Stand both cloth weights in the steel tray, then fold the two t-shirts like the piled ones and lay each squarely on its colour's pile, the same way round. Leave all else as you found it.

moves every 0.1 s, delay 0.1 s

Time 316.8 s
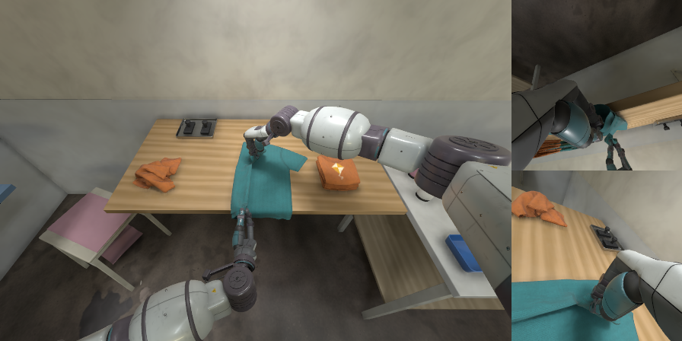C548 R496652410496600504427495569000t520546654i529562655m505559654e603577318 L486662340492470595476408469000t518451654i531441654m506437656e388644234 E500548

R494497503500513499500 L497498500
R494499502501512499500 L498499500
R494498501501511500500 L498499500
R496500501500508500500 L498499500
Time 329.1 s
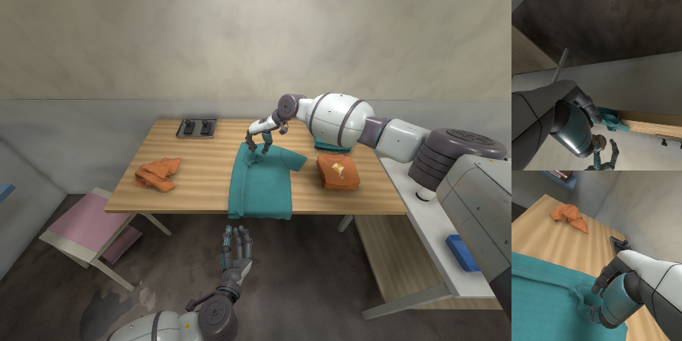C548 R503646412499600501405499532026t521535653i530581655m506581654e600574320 L480659321483478596442423472025t521464653i530420654m506419654e376637217 E500548

R508500501499493499500 L496495500500500495500
R504500500499496499500 L498498500500500497500
hold
R499500500500500500500 L500500500
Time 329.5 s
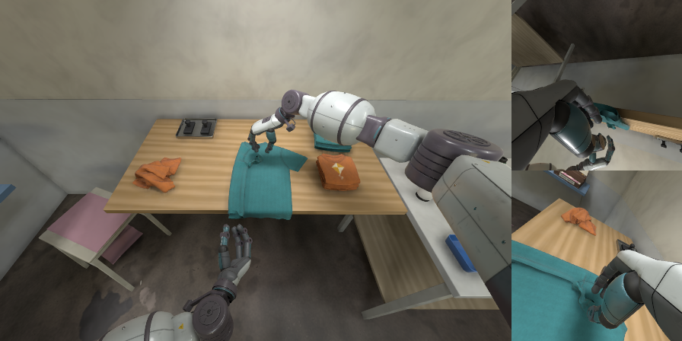C548 R505646412500600500403500526026t521535653i530581655m506581654e599575321 L479658321482479596438426473025t521464653i530420654m506419654e374636216 E500548

hold
Rt500502500i500496499m500498500
R496500502500501500500t500505500i500493499m500495500
R492502503500502499500t500505500
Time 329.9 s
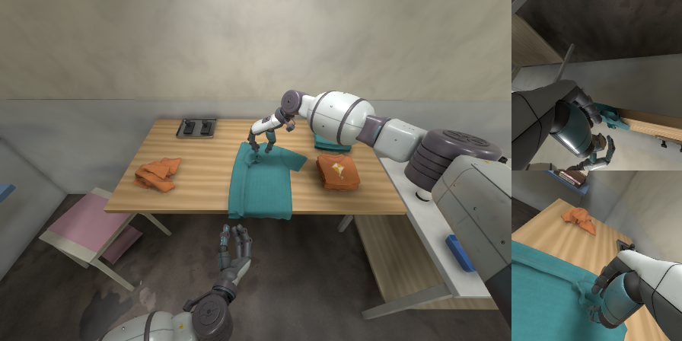C548 R504647412500600500404500526022t522536653i530578654m506579654e598575321 L479658322482479596438426473025t521464653i530420654m506419654e374636216 E500548

R488504505500503498500t500505500i500496500m500495500
R486506506500504498500t500505500i500496500m500495500e486496507
R485507506499504498500t500505500i500496500m500495500
R486508506499504498500t500505500i500496500m500496500
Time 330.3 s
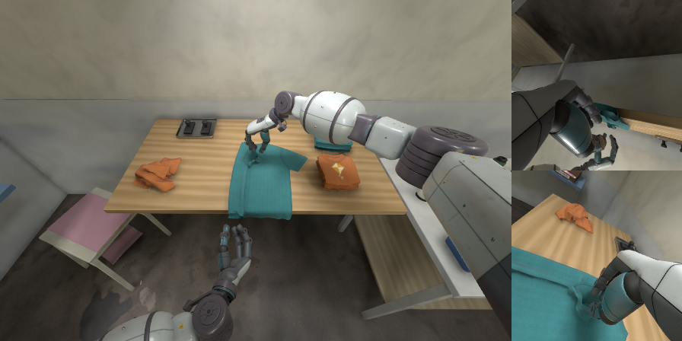C548 R499649414502600499405502531011t522542653i530573654m506574655e594574323 L479658322482479596438426473025t521464653i530420654m506419654e374636216 E500548

R487511505500505498500t500506498i500497499m500498499
R488512504500505498500t500501500i500499500m500499500
R491514504500503499500t500503499i500498500m500499500
R492515504t500508498i500495499m500497499
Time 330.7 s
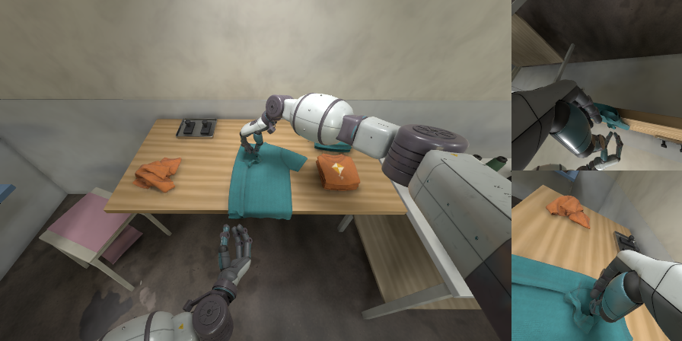C548 R493654417505600498407505537003t522547653i530570654m506571654e585576325 L479658322482479596438426473025t521464653i530420654m506419654e374636216 E500548

R495515502t500499500i500501500m500499500
R496512501
R498510501i500503501m500501501
R499508501t500498501
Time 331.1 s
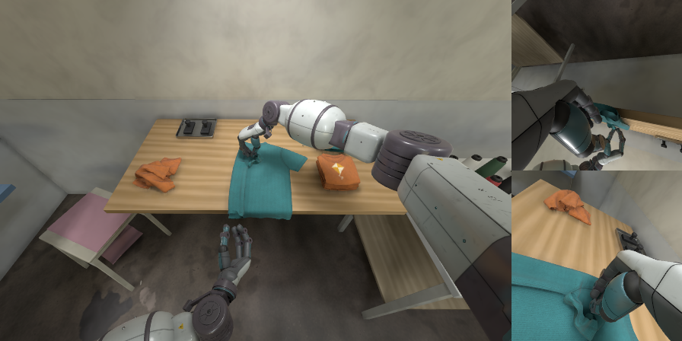C548 R492660417505600498407505537003t522546653i530570654m506570654e582579325 L479658322482479596438426473025t521464653i530420654m506419654e374636216 E500548

hold
hold
hold
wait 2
R500501500
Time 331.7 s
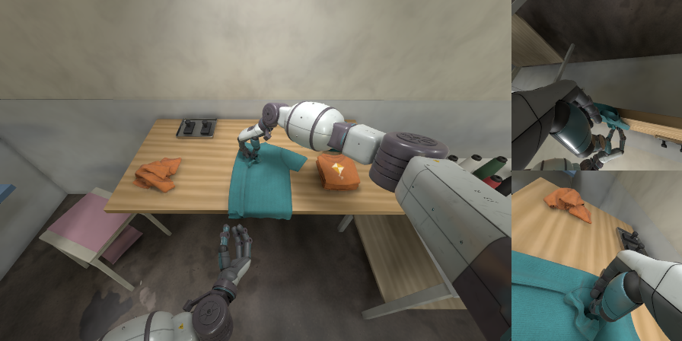C548 R492661418505600498407505537004t522546653i530571655m506570655e581580325 L479658322482479596438426473025t521464653i530420654m506419654e374636216 E500548

hold
R500502500
hold
R500502500
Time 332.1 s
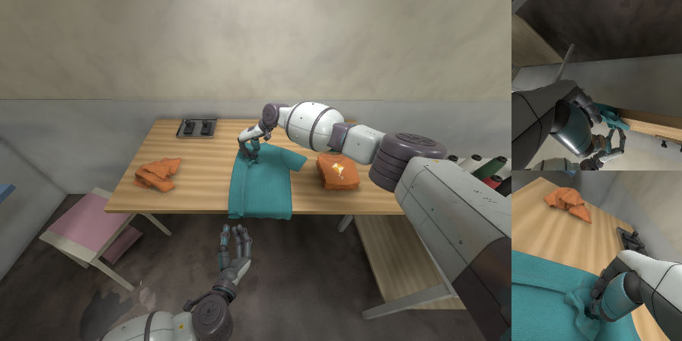C548 R492661418505600498407505537004t522546653i530571655m506570655e581580325 L479658322482479596438426473025t521464653i530420654m506419654e374636216 E500548

hold
R500502500
hold
R500501500
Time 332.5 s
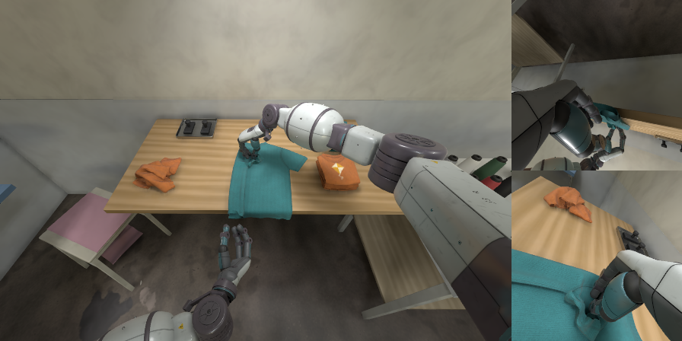C548 R492662418505600498407505537004t522546653i530571655m506570655e581580325 L479658322482479596438426473025t521464653i530420654m506419654e374636216 E500548

R500501500
hold
R500501500
R500501500
hold
